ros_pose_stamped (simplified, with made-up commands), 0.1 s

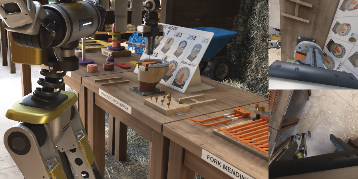R 352 -381 383, 0 0 -100, 0 -100 0, 110. L 234 465 167, 0 0 -100, 69 72 0, 7. Base. Camera 519 -1034 452, -22 93 -29, 97 24 4
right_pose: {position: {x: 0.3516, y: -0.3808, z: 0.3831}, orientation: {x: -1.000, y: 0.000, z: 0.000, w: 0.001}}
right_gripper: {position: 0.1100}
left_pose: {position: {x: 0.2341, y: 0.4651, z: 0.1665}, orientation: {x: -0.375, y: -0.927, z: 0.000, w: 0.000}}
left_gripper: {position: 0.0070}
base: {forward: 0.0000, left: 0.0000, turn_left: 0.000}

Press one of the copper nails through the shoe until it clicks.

left_pose: {position: {x: 0.2338, y: 0.4662, z: 0.1534}, orientation: {x: -0.375, y: -0.927, z: 0.000, w: 0.000}}
left_gripper: {position: 0.0005}
base: {forward: 0.0000, left: 0.0001, turn_left: 0.000}
